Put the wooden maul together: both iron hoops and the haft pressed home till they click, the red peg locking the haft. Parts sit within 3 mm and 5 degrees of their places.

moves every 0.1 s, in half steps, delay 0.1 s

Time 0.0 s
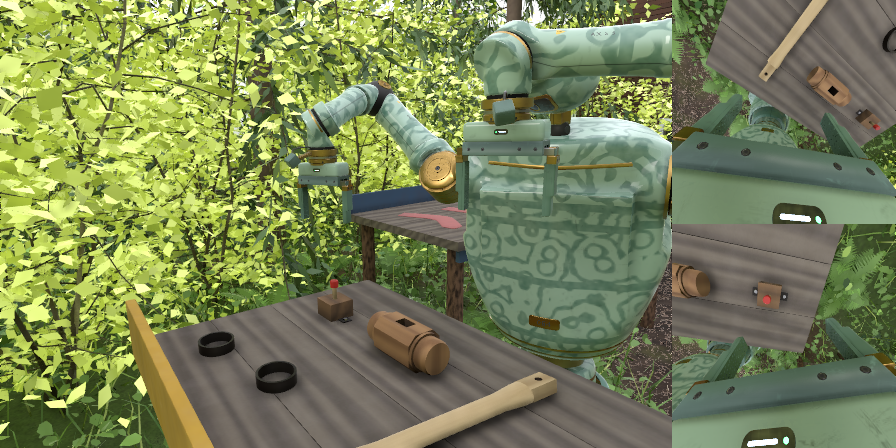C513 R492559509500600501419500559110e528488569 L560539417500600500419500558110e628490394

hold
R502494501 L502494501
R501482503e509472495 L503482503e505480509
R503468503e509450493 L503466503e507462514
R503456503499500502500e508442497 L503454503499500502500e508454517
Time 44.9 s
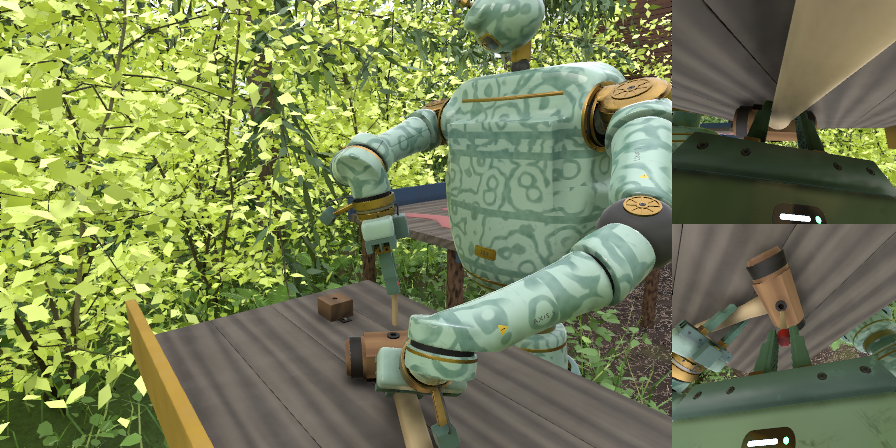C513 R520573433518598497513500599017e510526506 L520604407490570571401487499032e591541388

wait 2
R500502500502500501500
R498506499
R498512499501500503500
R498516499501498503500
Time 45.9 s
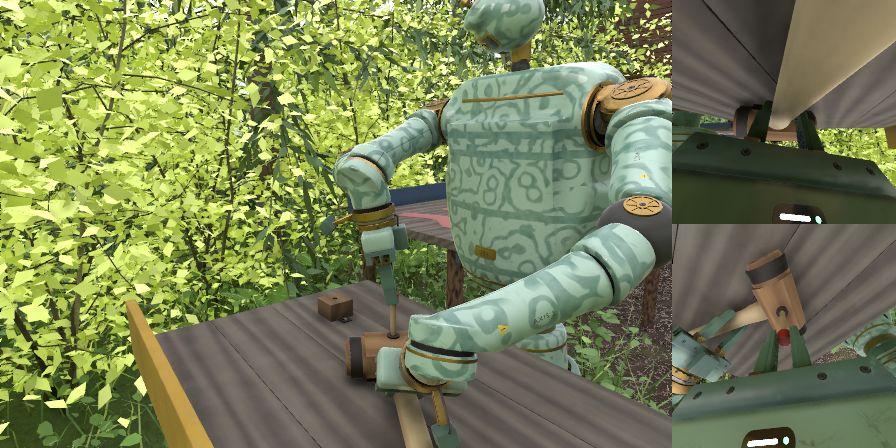C513 R519579432517599499512499599017e512528505 L520604407490570571401487499032e591541388

R499528502497502501500
R499530502
R500528500
R500528500
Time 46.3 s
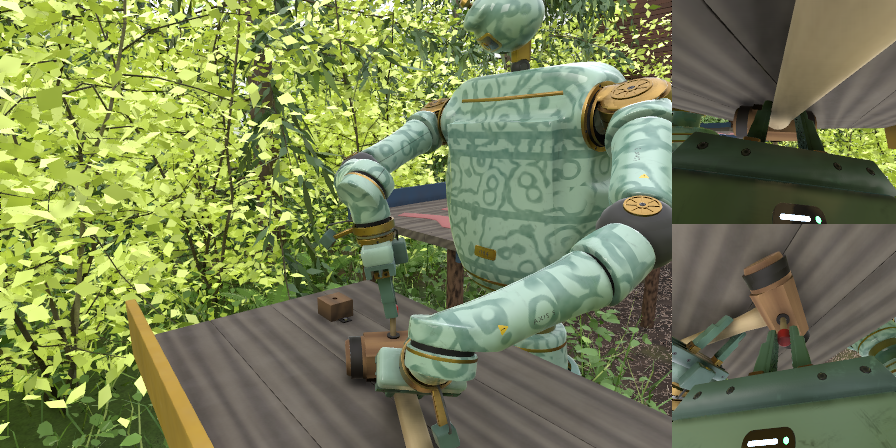C513 R519585432516599498513500599017e512531505 L520604407490570570401487499032e591541388

R500532500
R502532501 L500500500502500496500
R501538503
R499536502
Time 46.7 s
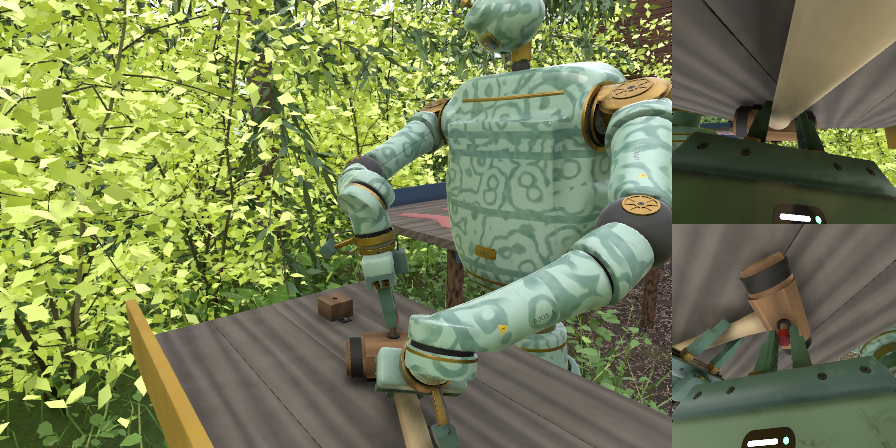C513 R519589432516599498513500599017e514534505 L520604407490570571401487499032e590541388

R499534502500500500500
R499532502
R499528502
R499524502
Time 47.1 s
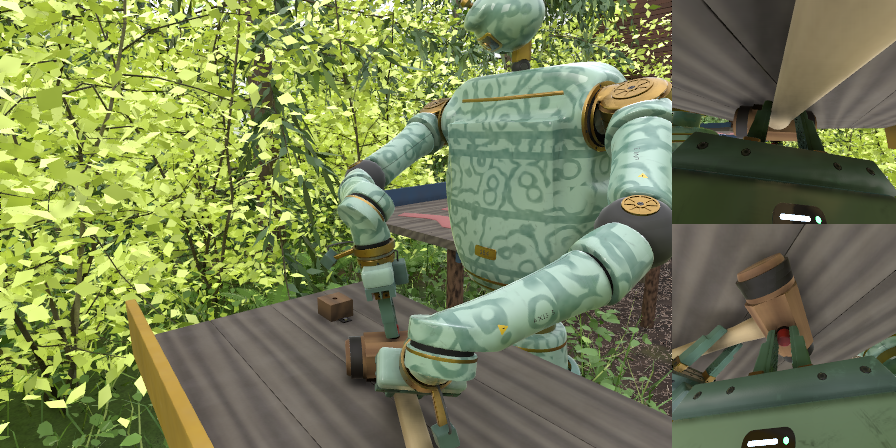C513 R519593432516599497512501599017e515536505 L520604407490570570401487499032e590541388

hold
hold
R499510502
R497502501499500502540
R497500501499500502540 L500502500504500495500
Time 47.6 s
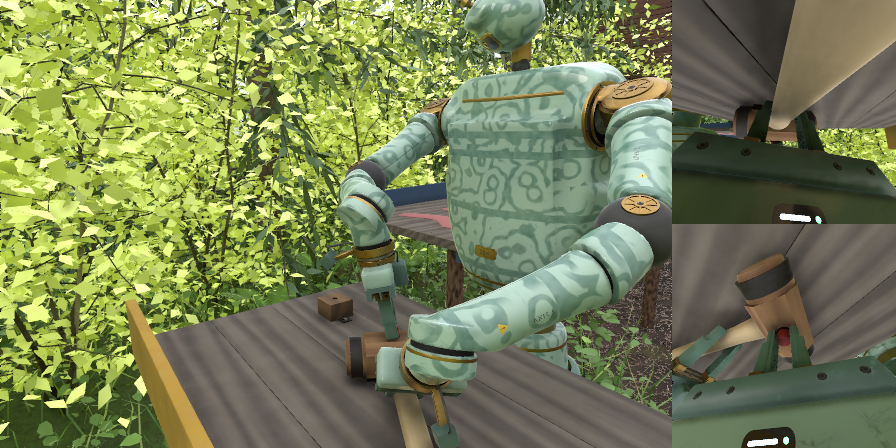C513 R519593432516599498512500599017e514536506 L520604407490570571401487499032e590541388

R499496502500500500540 L500504500507498494500
R502484501500500500532 L501504498506498496500
R500468500 L501504498505500498500
R500450500 L500502500503500497500
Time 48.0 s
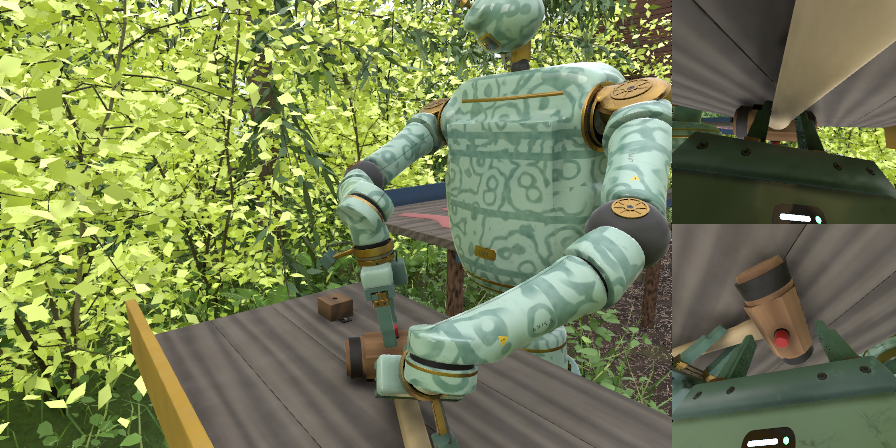C513 R519591432516599497512501599090e513534506 L520605406491566574401489498032e587542391

R500436504 L499500502501500498540e497506507
R504430521 L499490502501500498540e504504502
R506434542 L499474502499500497540e512498492
R507436551 L500452500498500499522e522490479
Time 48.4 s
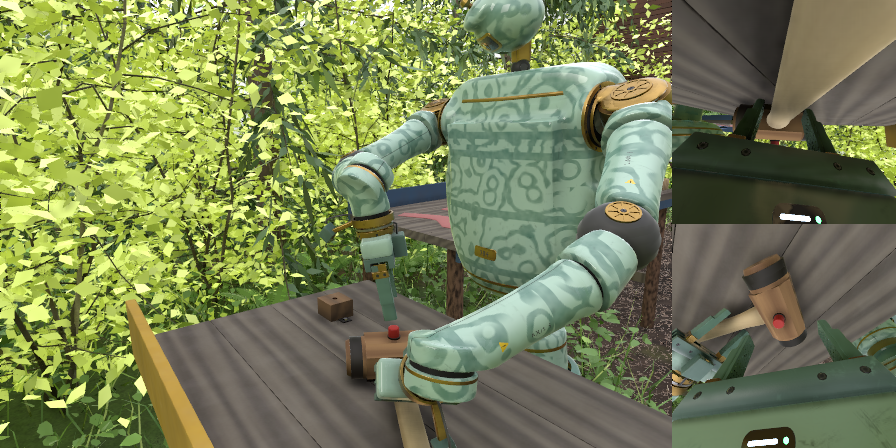C513 R519578435516599497513501599090e507528510 L520604406492565575401489498077e588542391

R507438551 L505434498e530482470
R506448542 L526422489e550474458
R505464530 L549418482
R502480516 L561418478
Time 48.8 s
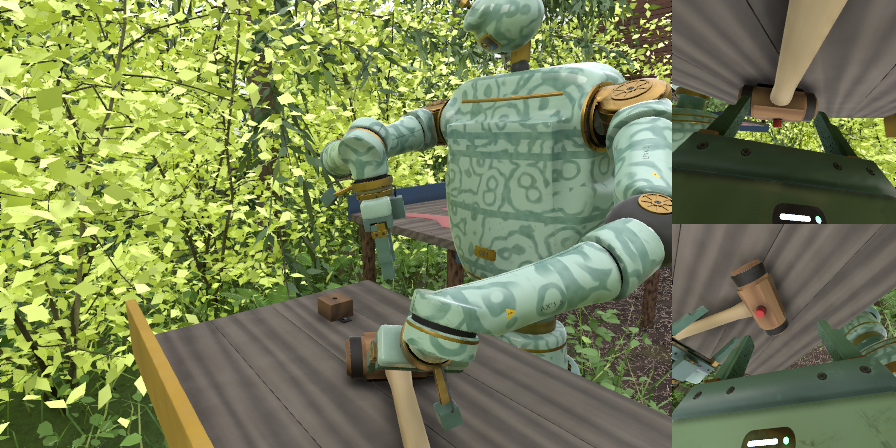C513 R520566445516599497513501599090e501522518 L523590405492566574401489498090e598537382

L560424478
L536454487
L512484497
hold
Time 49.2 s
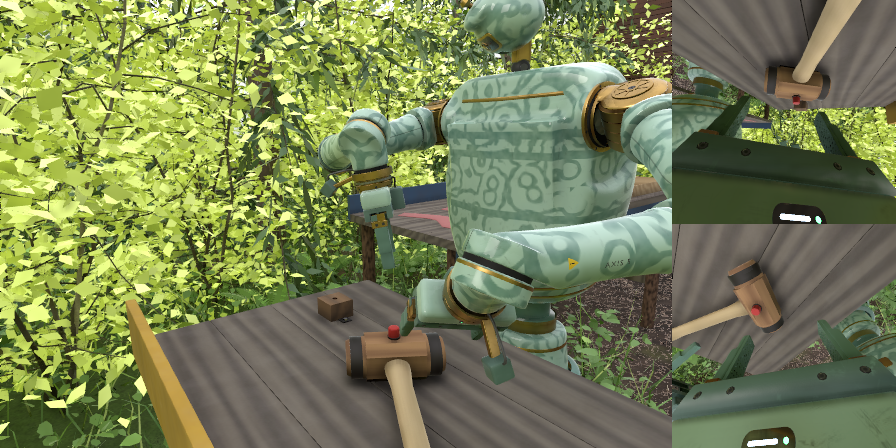C513 R521564446516599498513500599090e500521518 L533577401491566575401489498090e608532377

hold
hold
hold
R502500501
hold
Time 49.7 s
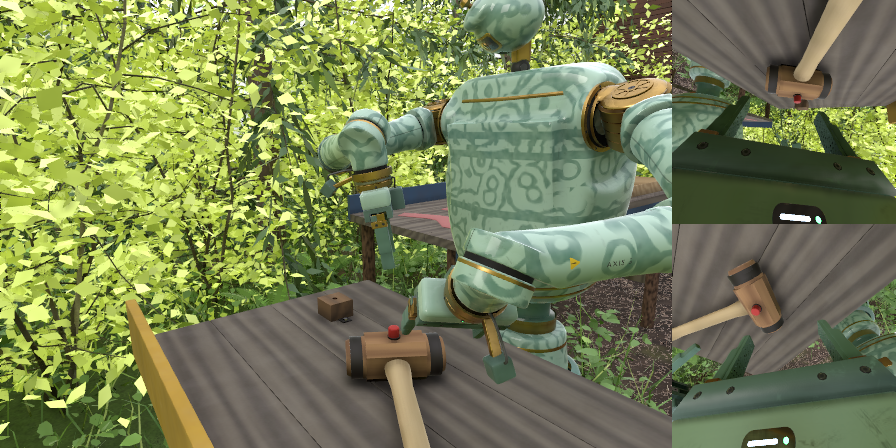C513 R521565446516599498513500599090e500521518 L533577401492566575401490498090e608532377

hold
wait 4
R500498500499500502500
hold
hold
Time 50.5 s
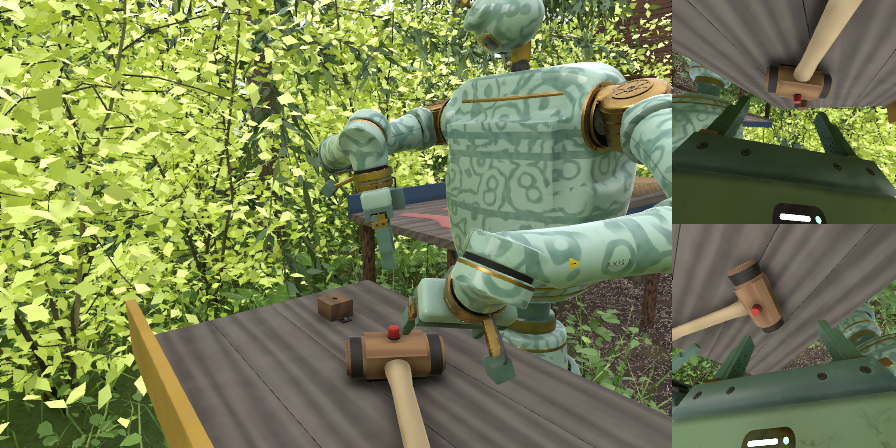C513 R521564446516599497513501599090e500521518 L533577401492566575401490498090e608532377

R501500503
done
